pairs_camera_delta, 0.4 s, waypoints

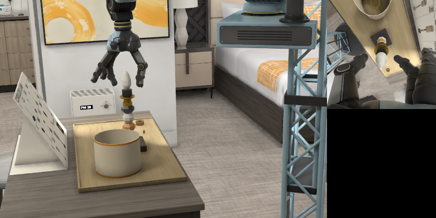R -132 -105 1842, 4 96 29, -94 -6 34, 74, tips 0 -51 180, 30 111 168, 0 46 182, -30 105 170. Camera 683, -3 -96 -28

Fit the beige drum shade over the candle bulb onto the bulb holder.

position x=+0 y=+0 z=+0 rotation rx=+0.0 ry=+0.3 rz=+0.1 grip=+78 thumb thumb_x=+0 thumb_y=-68 thumb_z=-24 index index_x=+0 index_y=+7 index_z=-8 middle middle_x=+0 middle_y=+72 middle_z=-22 ring ring_x=+0 ring_y=+13 ring_z=-10
